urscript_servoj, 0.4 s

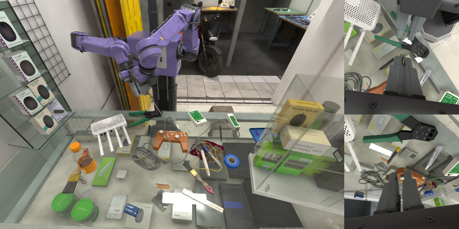R joints 112 24 84 98 -58 -73 39, 509 60 1164, 27 41 -87, -83 55 1, 11. L joints 146 3 17 72 36 -99 100, 543 113 1208, -16 -27 -95, -84 54 -1, 4. Torso joints 814. Base. Camera 1100 384 1608, -72 -19 -67, -24 97 -1
servoj([1.9558, 0.4235, 1.4721, 1.7116, -1.0130, -1.2812, 0.6858]) # right
rq_move(226) # right
servoj([2.5549, 0.0443, 0.2934, 1.2483, 0.6338, -1.7250, 1.7391]) # left
rq_move(245) # left
set_torso([0.814])
set_base([0.000, 0.000, 0.0000])

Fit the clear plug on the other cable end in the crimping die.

servoj([1.9459, 0.4077, 1.4802, 1.6929, -1.0236, -1.2769, 0.6795]) # right
rq_move(255) # right
servoj([2.5519, 0.0463, 0.2924, 1.2453, 0.6337, -1.7271, 1.7372]) # left
rq_move(254) # left
